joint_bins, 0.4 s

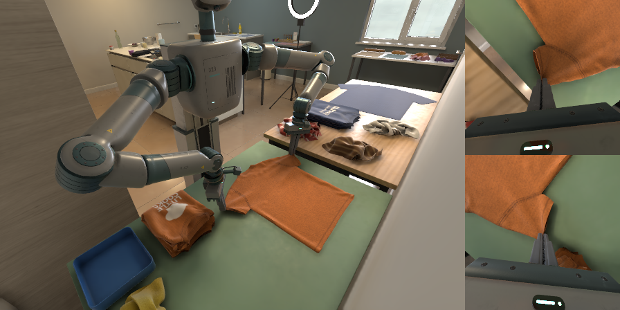R joints 79 58 -121 138 54 -61 52, 346 -247 34, 0 14 -99, 60 -79 -11, 3. L joints 75 64 -116 138 55 -62 52, 347 275 34, 0 -14 -99, -49 -86 12, 2. Torso joints 740. Base. Camera 806 -623 699, -59 57 -57, 71 70 -4

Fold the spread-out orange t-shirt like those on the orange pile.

125 130 129 128 125 128 137 2 126 129 127 128 126 129 126 0 128 128 128 128
